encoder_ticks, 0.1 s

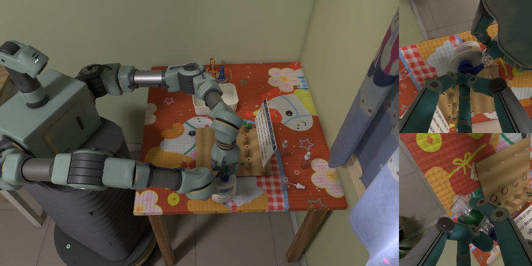R joints 115 -10 -148 60 -159 -66 -29, 553 109 133, -15 43 -89, 40 85 35, 29, tips 0 29 103, 18 5 151, -19 5 151. L joints 97 26 -84 71 -131 124 -130, 596 172 182, 1 0 -100, -68 -73 -1, 0, tips 0 3 145, 5 -5 146, -5 -5 145. Torso joints 253. Base. Camera 828 -375 1102, -32 55 -77, 88 48 -3
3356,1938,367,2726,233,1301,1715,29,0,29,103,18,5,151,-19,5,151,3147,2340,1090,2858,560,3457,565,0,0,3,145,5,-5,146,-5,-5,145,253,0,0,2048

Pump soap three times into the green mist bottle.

3357,1939,368,2724,235,1296,1718,14,0,28,102,1,2,145,-1,2,145,3151,2336,1083,2849,565,3461,557,63,0,-34,112,-37,21,93,35,20,94,253,0,0,2048
